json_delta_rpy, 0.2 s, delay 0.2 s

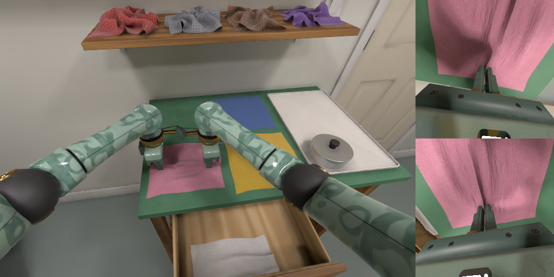R 562 -73 833, -1 1 -100, 100 0 -1, 5. L 577 94 833, 0 0 -100, -100 0 0, 5. Base. Head -8 45. Camera 147 -11 1374, 70 -10 -71, -14 -99 0

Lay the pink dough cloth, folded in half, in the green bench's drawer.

{"right": {"position": {"x": 0.6, "y": -0.1, "z": 6.0}, "rotation": {"roll": 0.0, "pitch": -0.2, "yaw": 0.0}, "grip": 0.01}, "left": {"position": {"x": -1.3, "y": 0.3, "z": 6.3}, "grip": 0.00}}
